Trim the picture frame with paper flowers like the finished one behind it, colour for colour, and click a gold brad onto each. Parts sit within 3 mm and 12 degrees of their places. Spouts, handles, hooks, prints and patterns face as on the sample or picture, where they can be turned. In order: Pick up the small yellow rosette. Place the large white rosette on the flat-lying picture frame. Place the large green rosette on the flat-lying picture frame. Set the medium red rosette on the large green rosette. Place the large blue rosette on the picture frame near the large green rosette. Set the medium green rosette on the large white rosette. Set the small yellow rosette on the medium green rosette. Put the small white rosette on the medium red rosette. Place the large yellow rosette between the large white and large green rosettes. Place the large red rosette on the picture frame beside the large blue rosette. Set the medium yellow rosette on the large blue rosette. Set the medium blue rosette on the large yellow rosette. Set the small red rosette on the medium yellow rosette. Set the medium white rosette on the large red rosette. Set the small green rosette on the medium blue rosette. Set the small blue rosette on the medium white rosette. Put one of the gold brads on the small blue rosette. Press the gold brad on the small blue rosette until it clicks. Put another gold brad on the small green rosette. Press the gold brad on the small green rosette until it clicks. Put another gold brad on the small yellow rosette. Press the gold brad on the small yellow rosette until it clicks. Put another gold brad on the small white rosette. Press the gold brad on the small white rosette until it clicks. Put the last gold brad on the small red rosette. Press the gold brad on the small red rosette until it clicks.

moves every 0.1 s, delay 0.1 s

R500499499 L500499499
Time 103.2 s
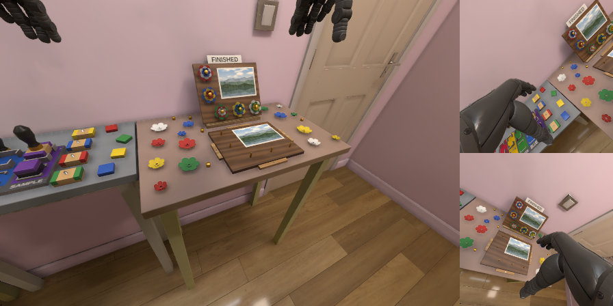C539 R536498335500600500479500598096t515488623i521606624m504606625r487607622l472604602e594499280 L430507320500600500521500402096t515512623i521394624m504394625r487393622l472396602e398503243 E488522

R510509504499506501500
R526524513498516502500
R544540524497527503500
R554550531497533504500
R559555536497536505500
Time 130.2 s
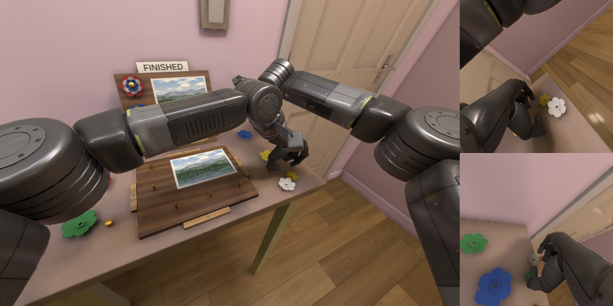C539 R538575389501600504520496598019t516523607i517571608m506543574r490540566l479539560e583533301 L543575330504600502406504466019t516477606i517429608m506456574r490460566l478461560e452536283 E488522

R507499500500481500500
R506499500500480500500
R507500501500481500500
R507500501500482500500
R505499500500485500500
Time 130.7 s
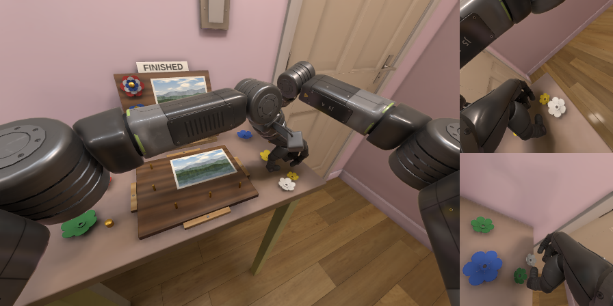C539 R542575390500600504486496599019t516523607i517571608m506543574r490540566l479539560e590537299 L543575330504600502406504466019t516477606i517429608m506456574r490460566l478461560e452536283 E488522

R504498500501488500500
R502499499501492500500
R501499499500495500500
hold
hold
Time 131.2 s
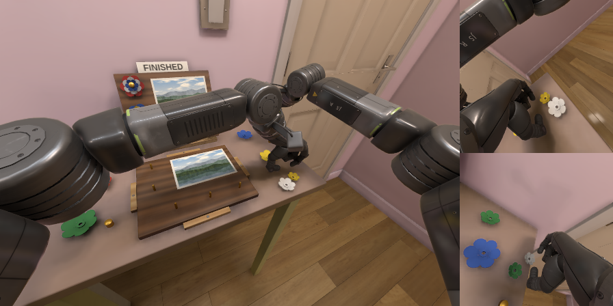C539 R543575390499600504473496596019t516523607i517571608m506543574r490540566l479539560e591539298 L543575330504600502406504466019t516477606i517429608m506456574r490460566l478461560e451536283 E488522

hold
hold
hold
hold
hold
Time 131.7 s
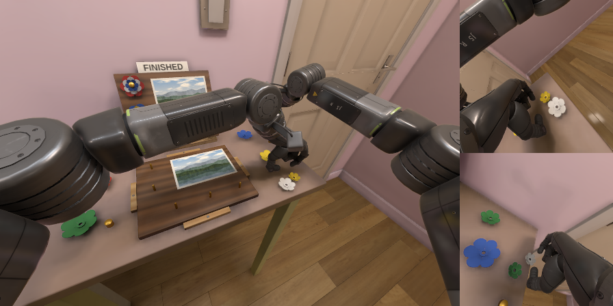C539 R543575390499600504473496596019t516523607i517571608m506543574r490540566l479539560e591539298 L543575330504600502406504466019t516477606i517429608m506456574r490460566l478461560e452536283 E488522

hold
hold
hold
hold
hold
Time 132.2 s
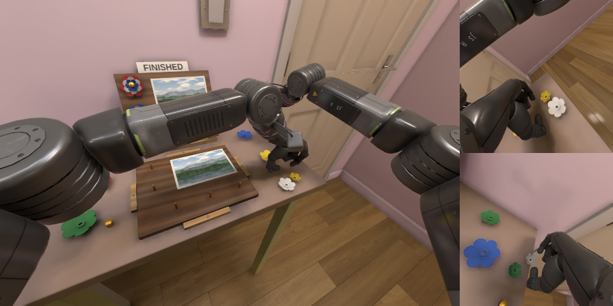C539 R543575390499600504473496596019t516523607i517571608m506543574r490540566l479539560e591539298 L543575330504600502406504466019t516477606i517429608m506456574r490460566l478461560e452536283 E488522

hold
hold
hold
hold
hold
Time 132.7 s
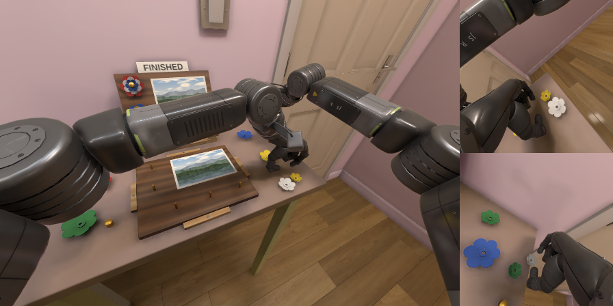C539 R543575390499600504473496596019t516523607i517571608m506543574r490540566l479539560e591539298 L543575330504600502406504466019t516477606i517429608m506456574r490460566l478461560e452536283 E488522

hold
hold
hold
R499499499500499500500
R499501500500495500500
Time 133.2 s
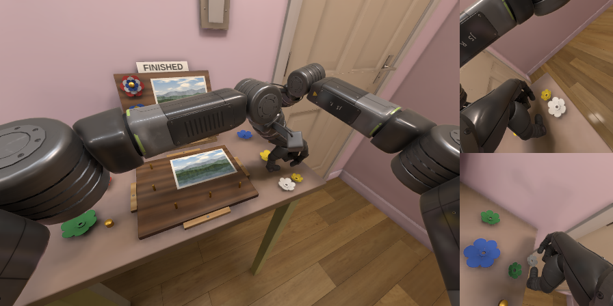C539 R543575390499600504472496596019t516523607i517571608m506543574r490540566l479539560e591539299 L543575330504600502406504466019t516477606i517429608m506456574r490460566l478461560e452536283 E488522

R498503502500491500500
R498505502500491500500
R499506502501493500500
R499507500501496500500
R499505499t501503500i500497500
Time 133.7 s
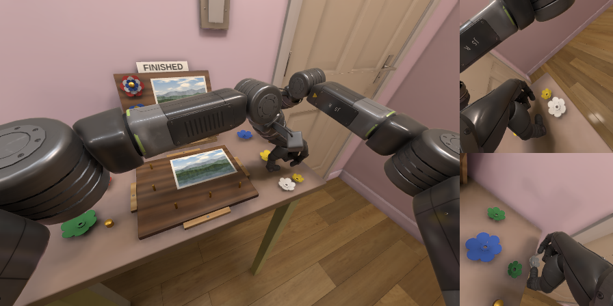C539 R543579392498600504461496592019t516523607i517571608m506543574r490540566l479539560e590542299 L543575330504600502406504466019t516477606i517429608m506456574r490460566l478461560e452536283 E488522

R498504498t501505500i501495500
hold
R499500499i500496500
Ri500498500
Rt500497500
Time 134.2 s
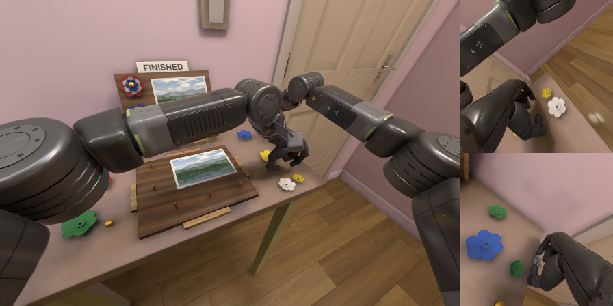C539 R542580392498600504461496592011t517528607i517565608m506543574r490540566l479539560e591542299 L543575330504600502406504466019t516477606i517429608m506456574r490460566l478461560e452536283 E488522

Rt500499499i500498499m500500498r500500499l500500499
Ri500499500m500500499r499500500l499500500
Rt500502499m500500499r500500499l500500499
Ri500499500m500500499r500500498l500500498
R499497498t500500501i500499500m500500501r500500501l501500500
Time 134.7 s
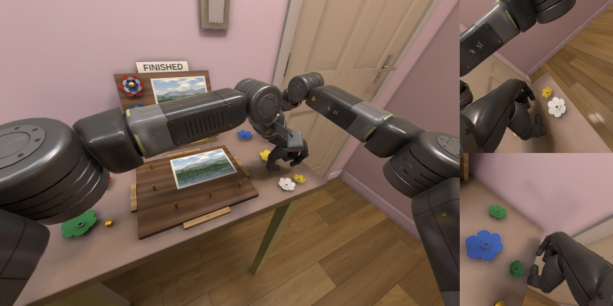C539 R542580392498600504461496592011t517528606i518564608m506543573r490540565l479539558e590542299 L543575330504600502406504466019t516477606i517429608m506456574r490460566l478461560e452536283 E488522

R500495498t500501501i500501500
R499492497i500501500
R494488494l500500501
R487485488
R479486481
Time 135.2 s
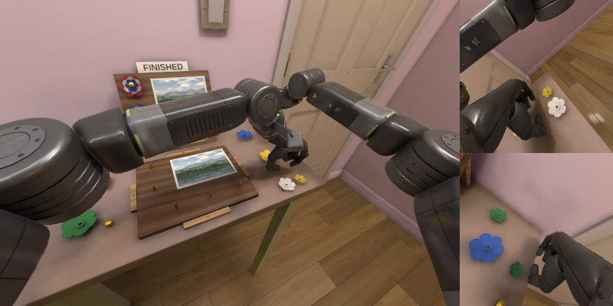C539 R540576390498600504461496592010t517529607i518565608m506543574r490540566l479539560e591540299 L543575330504600502406504466019t516477606i517429608m506456574r490460566l478461560e451536283 E488522

R476489479
R483494485
R493497493
hold
hold
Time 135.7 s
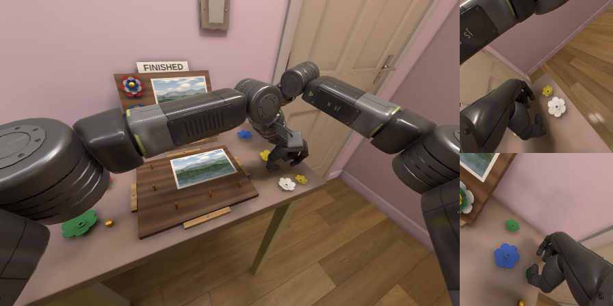C539 R534574384498600504461496592010t517529607i518565608m506543574r490540566l479539560e592538298 L543575330504600502406504466019t516477606i517429608m506456574r490460566l478461560e452536283 E488522

hold
hold
hold
hold
hold
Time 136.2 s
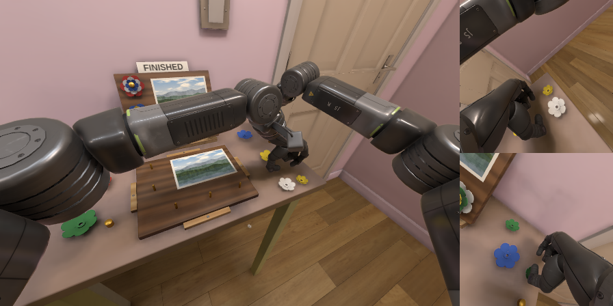C539 R534574384498600504461496592010t517529607i518565608m506543574r490540566l479539560e592538298 L543575330504600502406504466019t516477606i517429608m506456574r490460566l478461560e452536283 E488522

hold
hold
hold
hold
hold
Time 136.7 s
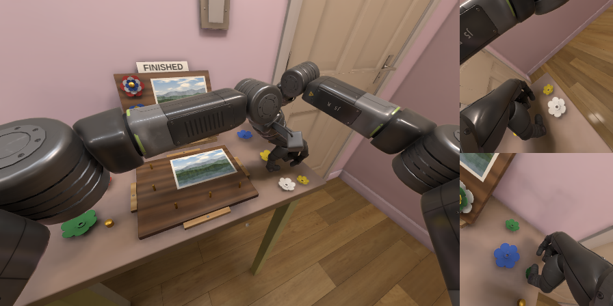C539 R534574384498600504461496592010t517529607i518565608m506543574r490540566l479539560e592538298 L543575330504600502406504466019t516477606i517429608m506456574r490460566l478461560e452536283 E488522

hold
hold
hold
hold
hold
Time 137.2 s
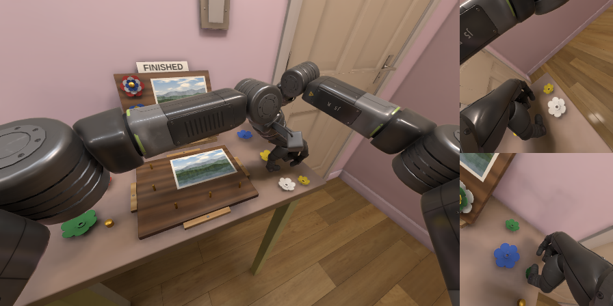C539 R534574384498600504461496592010t517529607i518565608m506543574r490540566l479539560e592538298 L543575330504600502406504466019t516477606i517429608m506456574r490460566l478461560e452536283 E488522

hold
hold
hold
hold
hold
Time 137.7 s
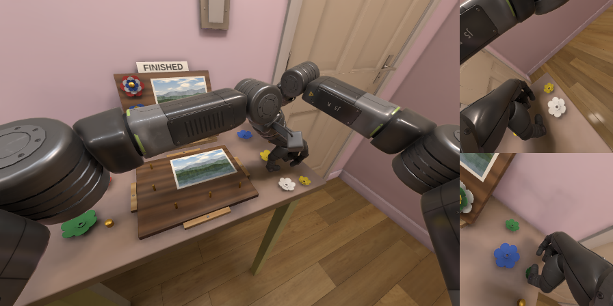C539 R534574384498600504461496592010t517529607i518565608m506543574r490540566l479539560e592538298 L543575330504600502406504466019t516477606i517429608m506456574r490460566l478461560e452536283 E488522

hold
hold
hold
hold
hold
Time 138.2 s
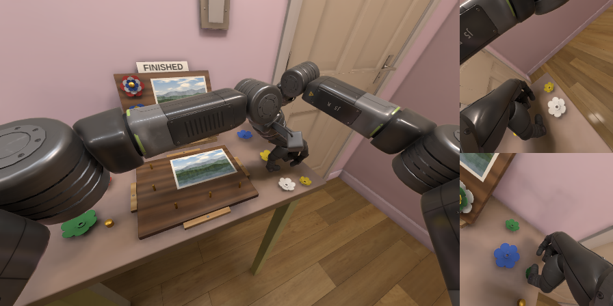C539 R534574384498600504461496592010t517529607i518565608m506543574r490540566l479539560e592538298 L543575330504600502406504466019t516477606i517429608m506456574r490460566l478461560e452536283 E488522

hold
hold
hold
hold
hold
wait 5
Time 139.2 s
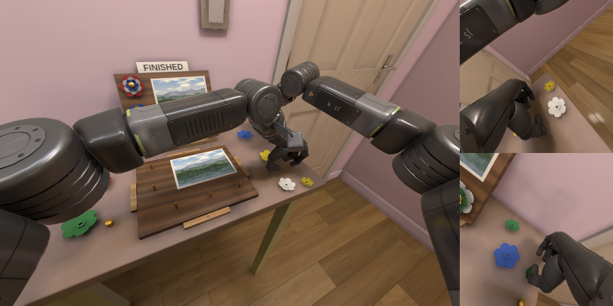C539 R534574384498600504461496592010t517529607i518565608m506543574r490540566l479539560e592538298 L543575330504600502406504466019t516477606i517429608m506456574r490460566l478461560e452536283 E488522

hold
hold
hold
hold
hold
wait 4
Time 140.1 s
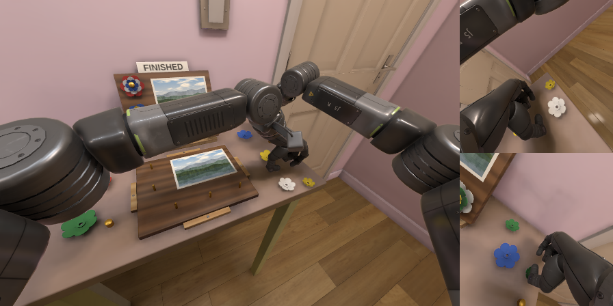C539 R534574384498600504461496592010t517529607i518565608m506543574r490540566l479539560e592538298 L543575330504600502406504466019t516477606i517429608m506456574r490460566l478461560e452536283 E488522

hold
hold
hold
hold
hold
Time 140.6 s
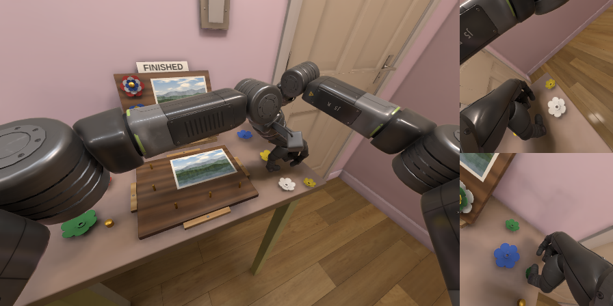C539 R534574384498600504461496592010t517529607i518565608m506543574r490540566l479539560e592538298 L543575330504600502406504466019t516477606i517429608m506456574r490460566l478461560e452536283 E488522

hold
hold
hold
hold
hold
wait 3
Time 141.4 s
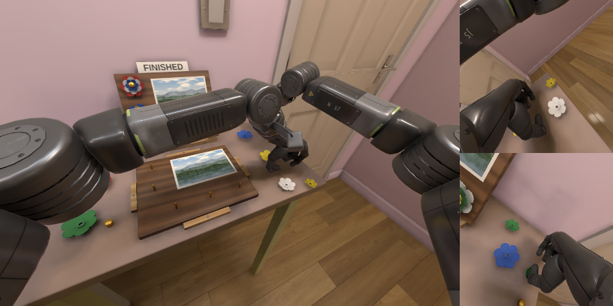C539 R534574384498600504461496592010t517529607i518565608m506543574r490540566l479539560e592538298 L543575330504600502406504466019t516477606i517429608m506456574r490460566l478461560e452536283 E488522

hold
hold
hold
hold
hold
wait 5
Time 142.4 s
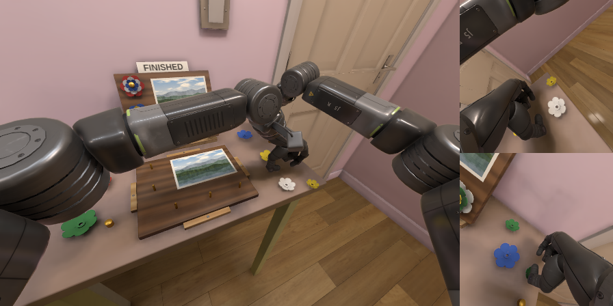C539 R534574384498600504461496592010t517529607i518565608m506543574r490540566l479539560e592538298 L543575330504600502406504466019t516477606i517429608m506456574r490460566l478461560e452536283 E488522

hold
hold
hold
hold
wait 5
R500494499
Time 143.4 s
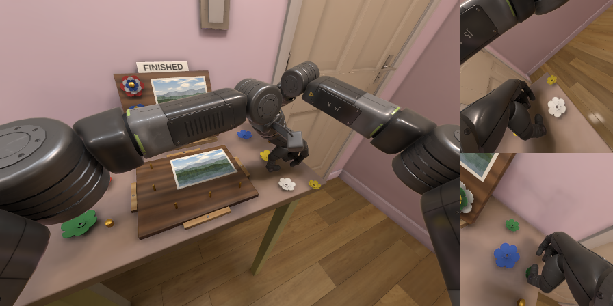C539 R534574384498600504461496592010t517529607i518565608m506543574r490540566l479539560e592538298 L543575330504600502406504466019t516477606i517429608m506456574r490460566l478461560e452536283 E488522

R500489498t500497500i500503500
R505481495499499500500t499493501i499506500
R511475492
R519468488499499499500t499497500
R523465485498499499500t500499499
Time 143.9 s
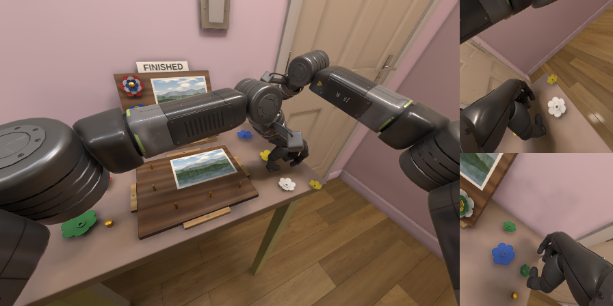C539 R538564382499600503459497591019t516523607i517571608m506543574r490540566l479539560e594535296 L543575330504600502406504466019t516477606i517429608m506456574r490460566l478461560e452536283 E488522

R523468485
R519473487498500499500
R512482491
R507488494
R503494496
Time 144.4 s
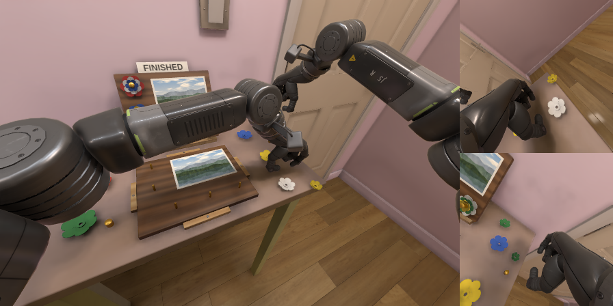C539 R547553377500600500459500591019t517523606i517571608m506543574r490540566l479539560e598531293 L543575330504600502406504466019t516477606i517429608m506456574r490460566l478461560e451536283 E488522

hold
hold
hold
hold
hold
R499499499
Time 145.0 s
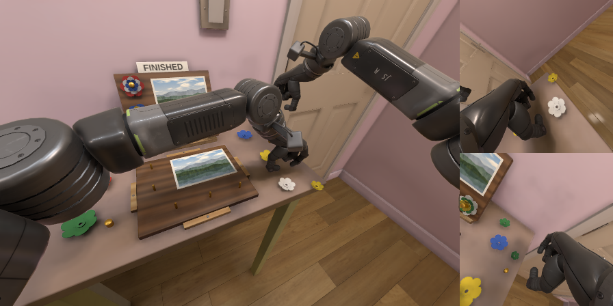C539 R547552376500600500459500591019t517523606i517571608m506543574r490540566l479539560e598530293 L543575330504600502406504466019t516477606i517429608m506456574r490460566l478461560e451536283 E488522

hold
hold
hold
hold
hold
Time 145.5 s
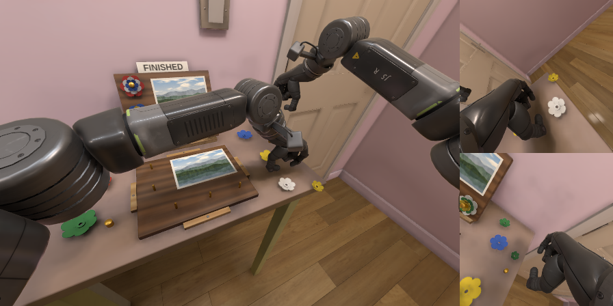C539 R547552376500600500459500591019t517523606i517571608m506543574r490540566l479539560e598530293 L543575330504600502406504466019t516477606i517429608m506456574r490460566l478461560e451536283 E488522

hold
hold
hold
hold
hold
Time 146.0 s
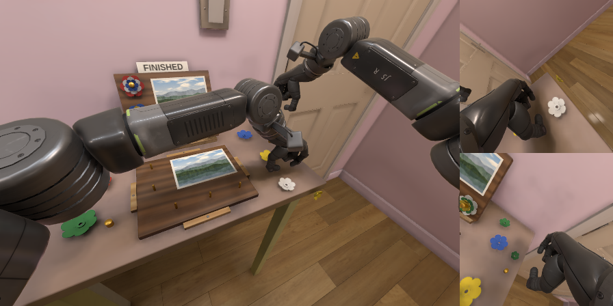C539 R547552376500600500459500591019t517523606i517571608m506543574r490540566l479539560e598530293 L543575330504600502406504466019t516477606i517429608m506456574r490460566l478461560e451536283 E488522

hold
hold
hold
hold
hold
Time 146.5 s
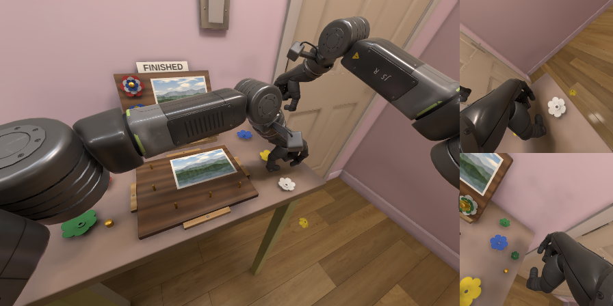C539 R547552376500600500459500591019t517523606i517571608m506543574r490540566l479539560e598530293 L543575330504600502406504466019t516477606i517429608m506456574r490460566l478461560e451536283 E488522

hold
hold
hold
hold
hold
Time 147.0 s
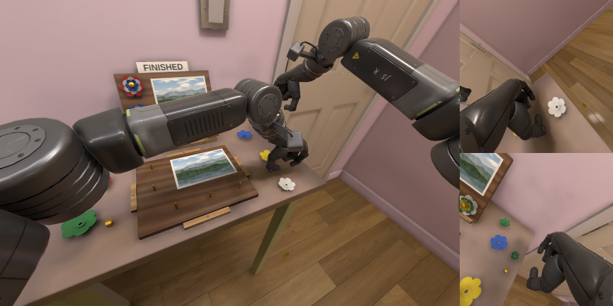C539 R547552376500600500459500591019t517523606i517571608m506543574r490540566l479539560e598530293 L543575330504600502406504466019t516477606i517429608m506456574r490460566l478461560e451536283 E488522

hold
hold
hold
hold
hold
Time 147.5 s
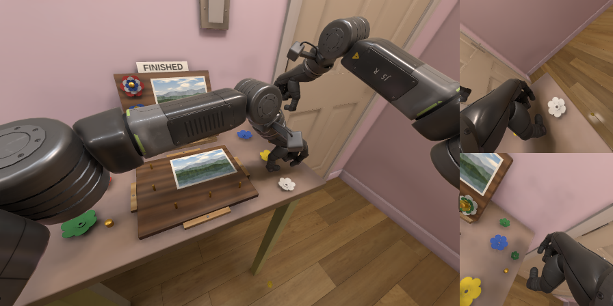C539 R547552376500600500459500591019t517523606i517571608m506543574r490540566l479539560e598530293 L543575330504600502406504466019t516477606i517429608m506456574r490460566l478461560e451536283 E488522

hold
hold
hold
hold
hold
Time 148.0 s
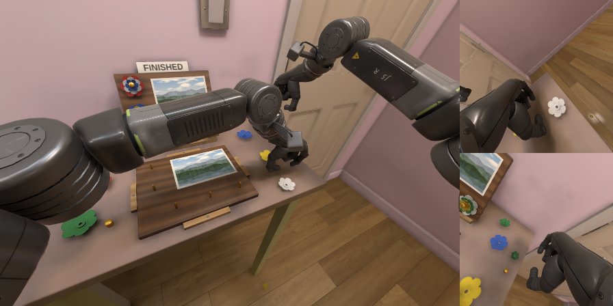C539 R547552376500600500459500591019t517523606i517571608m506543574r490540566l479539560e598530293 L543575330504600502406504466019t516477606i517429608m506456574r490460566l478461560e451536283 E488522

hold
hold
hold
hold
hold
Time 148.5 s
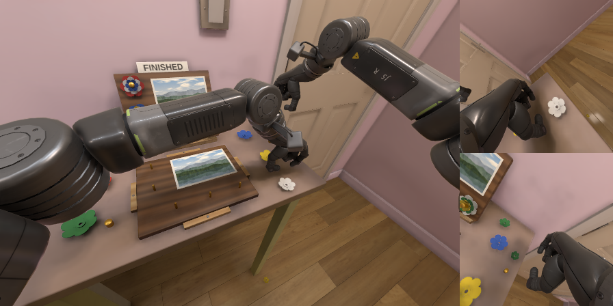C539 R547552376500600500459500591019t517523606i517571608m506543574r490540566l479539560e598530293 L543575330504600502406504466019t516477606i517429608m506456574r490460566l478461560e451536283 E488522

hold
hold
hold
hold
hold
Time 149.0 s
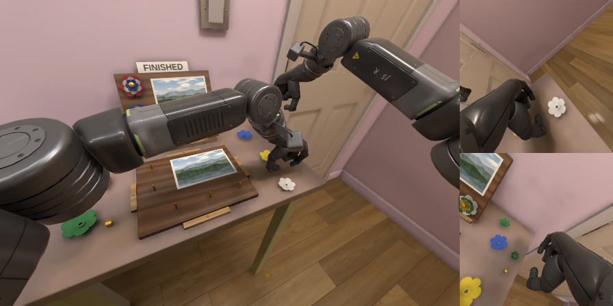C539 R547552376500600500459500591019t517523606i517571608m506543574r490540566l479539560e598530293 L543575330504600502406504466019t516477606i517429608m506456574r490460566l478461560e451536283 E488522

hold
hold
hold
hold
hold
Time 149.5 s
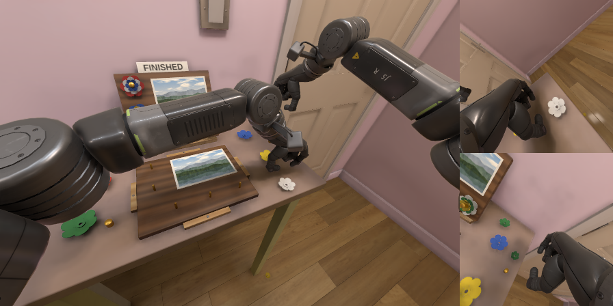C539 R547552376500600500459500591019t517523606i517571608m506543574r490540566l479539560e598530293 L543575330504600502406504466019t516477606i517429608m506456574r490460566l478461560e451536283 E488522

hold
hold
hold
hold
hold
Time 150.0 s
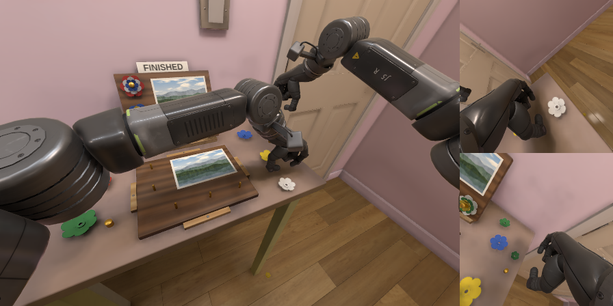C539 R547552376500600500459500591019t517523606i517571608m506543574r490540566l479539560e598530293 L543575330504600502406504466019t516477606i517429608m506456574r490460566l478461560e451536283 E488522

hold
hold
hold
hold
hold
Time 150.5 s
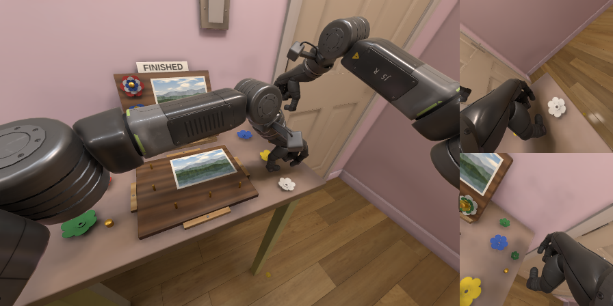C539 R547552376500600500459500591019t517523606i517571608m506543574r490540566l479539560e598530293 L543575330504600502406504466019t516477606i517429608m506456574r490460566l478461560e451536283 E488522

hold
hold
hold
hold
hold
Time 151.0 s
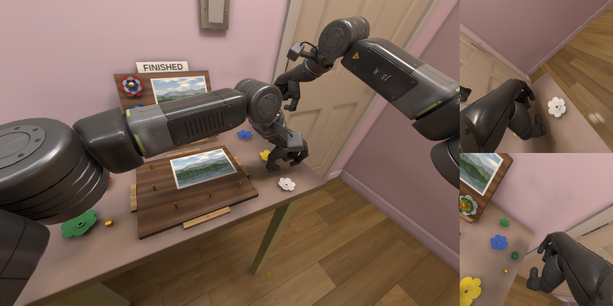C539 R547552376500600500459500591019t517523606i517571608m506543574r490540566l479539560e598530293 L543575330504600502406504466019t516477606i517429608m506456574r490460566l478461560e451536283 E488522

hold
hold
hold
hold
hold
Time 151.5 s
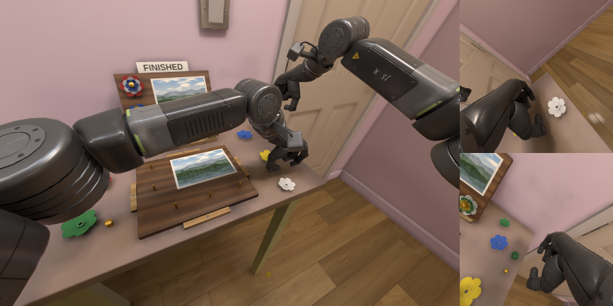C539 R547552376500600500459500591019t517523606i517571608m506543574r490540566l479539560e598530293 L543575330504600502406504466019t516477606i517429608m506456574r490460566l478461560e451536283 E488522

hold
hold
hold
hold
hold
